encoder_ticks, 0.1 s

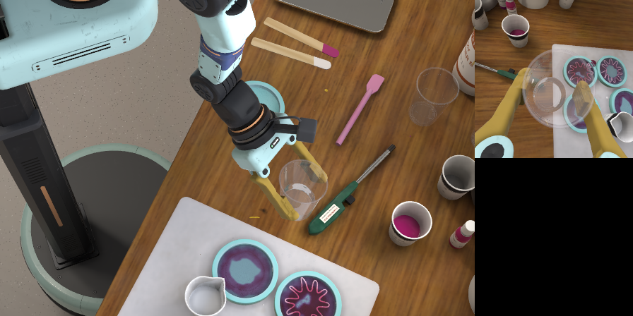R joints 59 66 119 0 -50 0, 257 -328 154, 36 -61 -71, -86 -51 0, 57. Torso joints 844. Camera -29 -670 1189, 19 37 -91, 92 -38 4
2719,2798,3403,2049,1480,2049,57,844

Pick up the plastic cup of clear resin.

2718,2822,3386,2050,1473,2049,56,859
